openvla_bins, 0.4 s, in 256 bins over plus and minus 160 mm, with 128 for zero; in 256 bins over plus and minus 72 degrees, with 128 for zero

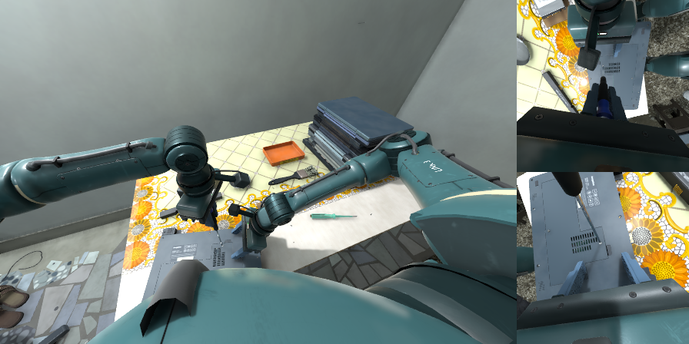R -69 218 538, -57 61 54, -10 -71 70, 66. L -116 112 429, 0 71 71, -18 69 -70, 17. Base. Head -20 45. Camera 574, 0 -71 -71

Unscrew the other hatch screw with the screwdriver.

128 128 128 128 128 128 152 130 127 129 128 192 192 0 128 128 128 128 128
